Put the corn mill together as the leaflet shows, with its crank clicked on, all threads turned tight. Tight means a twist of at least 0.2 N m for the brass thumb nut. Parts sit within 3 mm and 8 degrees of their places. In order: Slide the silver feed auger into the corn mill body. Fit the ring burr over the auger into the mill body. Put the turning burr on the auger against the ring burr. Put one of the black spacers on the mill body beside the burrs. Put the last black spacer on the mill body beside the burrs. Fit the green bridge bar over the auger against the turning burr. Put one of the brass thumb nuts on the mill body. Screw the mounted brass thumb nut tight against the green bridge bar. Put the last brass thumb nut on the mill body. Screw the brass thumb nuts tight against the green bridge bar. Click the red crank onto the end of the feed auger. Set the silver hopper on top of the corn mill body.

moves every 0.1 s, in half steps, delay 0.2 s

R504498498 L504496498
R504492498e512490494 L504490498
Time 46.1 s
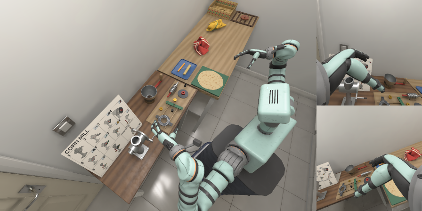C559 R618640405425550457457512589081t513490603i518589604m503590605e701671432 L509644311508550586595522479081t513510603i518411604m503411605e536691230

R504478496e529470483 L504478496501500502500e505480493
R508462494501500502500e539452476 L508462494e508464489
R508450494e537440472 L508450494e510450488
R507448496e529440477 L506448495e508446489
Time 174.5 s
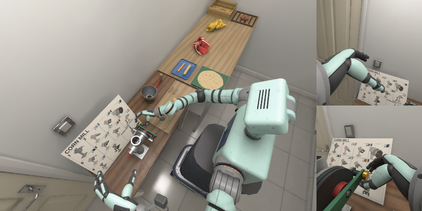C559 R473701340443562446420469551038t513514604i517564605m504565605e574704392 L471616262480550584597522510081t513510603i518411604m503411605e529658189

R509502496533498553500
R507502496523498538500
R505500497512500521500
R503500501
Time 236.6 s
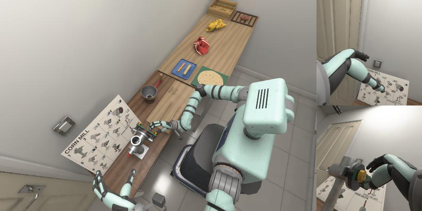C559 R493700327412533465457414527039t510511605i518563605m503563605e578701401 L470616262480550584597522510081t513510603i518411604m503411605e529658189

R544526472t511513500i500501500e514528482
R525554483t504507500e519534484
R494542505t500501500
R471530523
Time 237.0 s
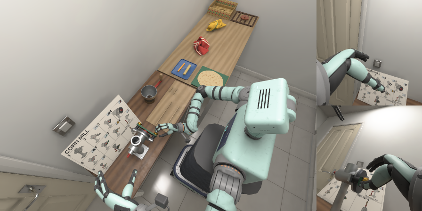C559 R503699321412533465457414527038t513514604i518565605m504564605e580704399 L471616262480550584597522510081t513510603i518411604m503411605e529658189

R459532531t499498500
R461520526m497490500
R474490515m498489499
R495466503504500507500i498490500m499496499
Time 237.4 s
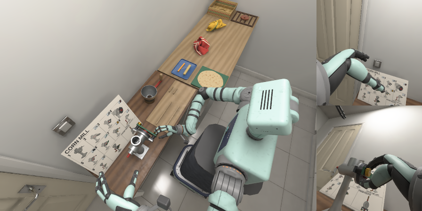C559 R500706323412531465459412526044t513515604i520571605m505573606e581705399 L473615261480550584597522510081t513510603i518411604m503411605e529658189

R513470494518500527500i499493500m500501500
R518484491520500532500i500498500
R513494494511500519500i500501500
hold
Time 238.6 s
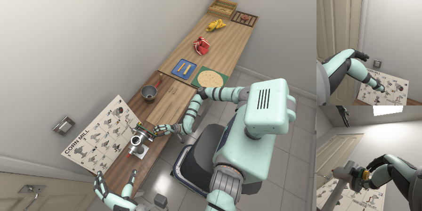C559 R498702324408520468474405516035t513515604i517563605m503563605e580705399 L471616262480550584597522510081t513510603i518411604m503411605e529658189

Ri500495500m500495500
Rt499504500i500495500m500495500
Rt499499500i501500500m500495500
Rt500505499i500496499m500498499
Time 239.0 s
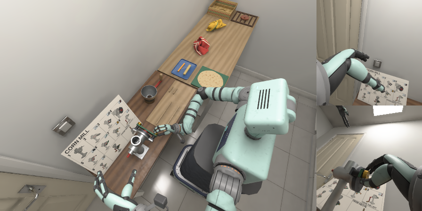C559 R498702324408520468473405516024t513520604i517557605m503557605e580705399 L471616262480550584597522510081t513510603i518411604m503411605e529658189

Rt502518495i500488496m500495497
Rt503530489i499481493m501491496
Rt503528489m501491496
Rt503528489i499481493m501490496
Rm500489496
Ri498480493
Rt503529488
hold
Rt504530487i500479492m501489495
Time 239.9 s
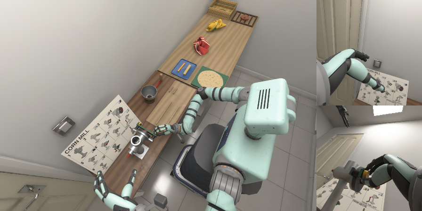C559 R498702324408520468473405517019t513523604i518555605m503554605e580705399 L471616262480550584597522510081t513510603i518411604m503411605e529658189

R501498502499500498500t504532485i501478490m501488494
R502496504489500483500e495492503
R502492504478502468500
R502492504474502459500m501489495
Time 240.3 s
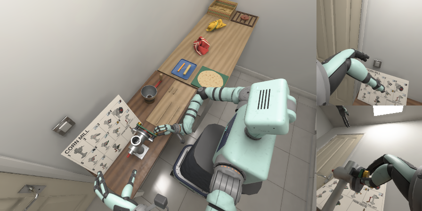C559 R498702323408521468473405516019t513523604i514555605m503554605e580705399 L471616262480550584597522510081t513510603i518411604m503411605e529658189

R502494504473500458500
R502494504472500456500
R502494504472500456500e480468510
R502496504472500456500t508534485i503480492m501490496
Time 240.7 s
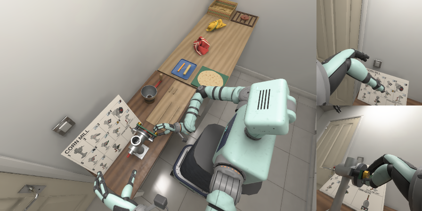C559 R498702324416539463449420532019t510522604i514554604m503553604e579702400 L471616262480550584597522510081t513510603i518411604m503411605e529658189

R502498504475500457500
R503498501483500470500
Rt507534484i496481493m500493498
hold
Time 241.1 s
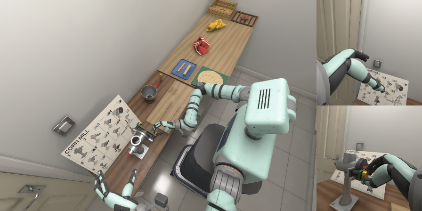C559 R498702325431555453428448546018t511522604i521553604m503551604e575696402 L471616262480550584597522510081t513510603i518411604m503411605e529658189

R500498496500498500500
Ri496479491m501491496
hold
Rt505526489i499482493m501493497
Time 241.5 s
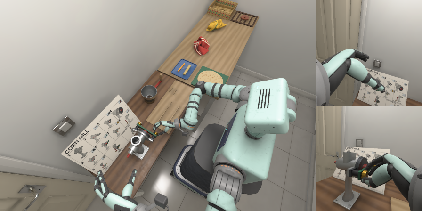C559 R499701324433557452426453548017t512524604i520554605m502552605e575695402 L471616262480550584597522510081t513510603i518411604m503411605e529658189

Rt502511497i502491498m501498499
Rt501500500i502500500m500501500
Rt500499500i501501500m500502500
Rt500499500i501502500m500503501
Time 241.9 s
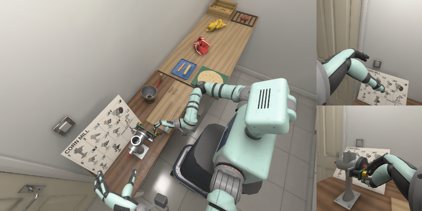C559 R498701324433557451426453547018t512523604i518555605m502552604e575695402 L471616262480550584597522510081t513510603i518411604m503411605e529658189

Rt500499500i501502500m500504501
Rt500496500i501506501m500507501
Rt501491499i500512500m500512500
Rt501493500i499514500m501509500
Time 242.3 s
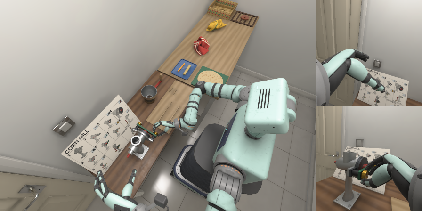C559 R498701324434557451425453548022t512520604i519556605m502554605e575695402 L471616262480550584597522510081t513510603i518411604m503411605e529658189

Rt501496500
R503496501501500502500i499500500
R505496502508500512500t500501500i500496500
R505498502516500523500
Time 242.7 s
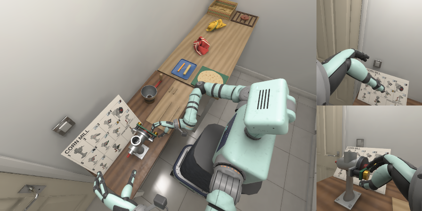C559 R498702324434557451425453547041t513513604i518569605m503565605e574695402 L471616261480550584597522510081t513510603i518411604m503411605e529658189

R504500500524500540500
R505502497532500551500
R507502496535500559500
R507502496536500560500
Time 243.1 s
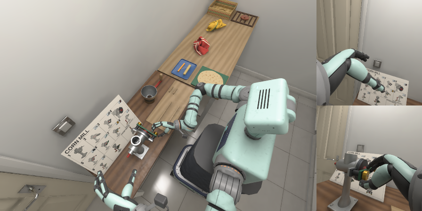C559 R498701324424550457435436541038t513514604i518565605m503565605e576698401 L471616262480550584597522510081t513510603i518411604m503411605e529658189

R505504497538500559500e509522487
R504504498536500556500
R504502500529498546500
R506502499522498536500
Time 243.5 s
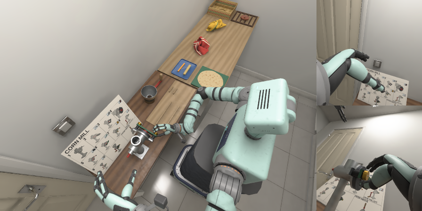C559 R498702324408523468470406519038t513514604i518565605m503565605e580705399 L471616262480550584597522510081t513510603i518411604m503411605e529658189

R504500498512500521500
hold
hold
Rt500501500i500499500m501498500
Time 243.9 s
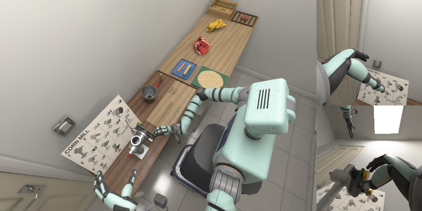C559 R498702323405503470496400502038t513514604i518565605m503565605e580706397 L471616262480550584597522510081t513510603i518411604m503411605e529658189

Rt500504500i500496500m501496500
hold
Rt500504500i500496500m500496500
Rt500503500i500496500m500496500
Rt500503500i500496500m500496500
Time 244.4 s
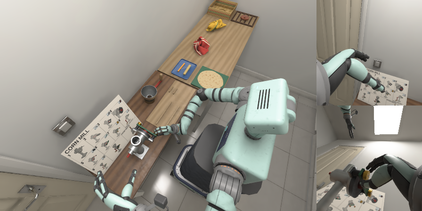C559 R498702323405503470497400502032t513517604i518562605m504562605e580706397 L471616262480550584597522510081t513510603i518411604m503411605e529658189

Rt500503500i500496500m500496500
Rt500503500i500496500m500496500
Rt500504500i500496500m500496500
Rt500499500i500501500m500498500
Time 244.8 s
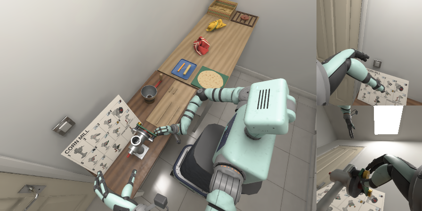C559 R498702323405503470497400502025t513520604i518557605m504557605e580706397 L471616262480550584597522510081t513510603i518411604m503411605e529658189

R503496501t500511498i499494499m500498499
Rt502523492i499486495m500494497
Rt504533485i499479491m500490495
Rt503532486i499480492
Rt503532486i499479492m500489496
Ri498480492
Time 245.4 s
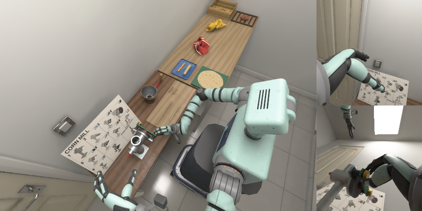C559 R498702323405503470496400502020t513522604i518555605m503555604e580706397 L471616262480550584597522510081t513510603i518411604m503411605e529658189

hold
hold
R504496505497500499500
R503494505489500486500
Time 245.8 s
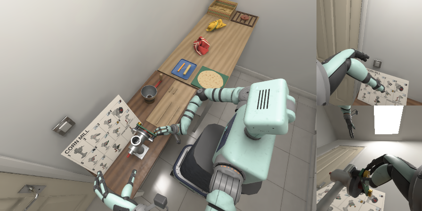C559 R498702323405503470496400502018t512523604i518554605m502554605e580706397 L471616262480550584597522510081t513510603i518411604m503411605e529658189

R503492505479500470500e502496508
R504492507475500463500e502494508
R502492508474500459500t507532485e502494508
R502492508474502459500e499492507
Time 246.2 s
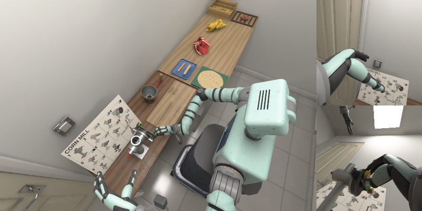C559 R498702323406512469485402509018t510523604i517553605m502554605e580706397 L471616261480550584597522510081t513510603i518411604m503411605e529658189

R504492509474502459500e495488507
R504492509473500458500t511533485
R503494510473500458500
R503496510473502458500
